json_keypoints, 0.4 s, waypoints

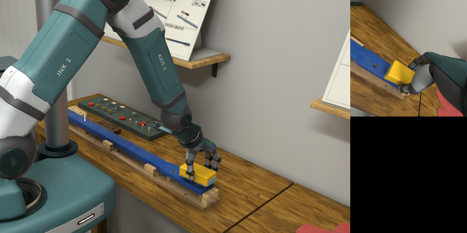R 81 520 953, 0 0 -100, 7 100 0, 44, tips 15 18 124, 20 75 125, 3 79 125. Base. Camera 722 -249 1547, -64 66 -39, 70 71 5
{"arm": {"points": [80.5, 520.0, 1073.4, 78.3, 487.8, 953.5, 82.7, 551.7, 953.3], "thumb": [15.4, 18.3, 124.2], "index": [20.1, 75.4, 125.0], "middle": [3.3, 79.2, 125.1]}, "base": [0.0, 0.0, 0.000]}

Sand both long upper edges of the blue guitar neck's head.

{"arm": {"points": [83.2, 527.5, 1072.4, 82.1, 497.8, 953.6, 85.2, 546.8, 951.5], "thumb": [16.9, 51.9, 113.6], "index": [19.9, 52.4, 119.1], "middle": [4.0, 66.6, 122.0]}}
